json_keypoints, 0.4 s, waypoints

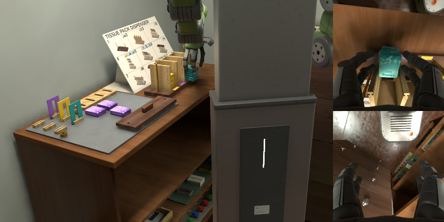R 261 -144 149, 0 0 -100, 0 100 0, 126, tips 18 -74 147, 18 74 147, -18 74 147, -18 -74 147. L 622 128 92, 5 8 -100, -86 50 0, 60, tips 18 38 146, 18 -38 146, -18 -38 147, -18 38 147. Base. Camera -1165 267 672, 91 0 -41, -3 -100 -7
{"right": {"points": [261.1, -143.4, 269.5, 261.0, -216.6, 149.6, 261.4, -70.5, 149.4], "thumb": [18.4, -73.8, 146.7], "index": [18.4, 73.7, 146.7], "middle": [-18.4, 73.7, 146.7], "ring": [-18.4, -73.7, 146.7]}, "left": {"points": [615.9, 118.3, 211.0, 587.4, 148.1, 91.5, 656.3, 108.0, 91.6], "thumb": [18.4, 38.1, 146.4], "index": [18.4, -37.6, 146.5], "middle": [-18.4, -38.2, 146.9], "ring": [-18.4, 38.1, 146.8]}, "base": [0.0, 0.0, 0.000]}

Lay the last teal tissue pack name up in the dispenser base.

{"right": {"points": [260.8, -143.2, 269.6, 260.7, -216.4, 149.7, 261.1, -70.3, 149.5]}, "left": {"points": [583.0, 94.2, 225.9, 557.3, 124.2, 105.7, 630.8, 92.0, 108.8], "thumb": [18.4, 38.3, 146.5], "index": [18.4, -37.4, 146.5], "middle": [-18.4, -39.1, 147.0], "ring": [-18.4, 38.8, 146.7]}}
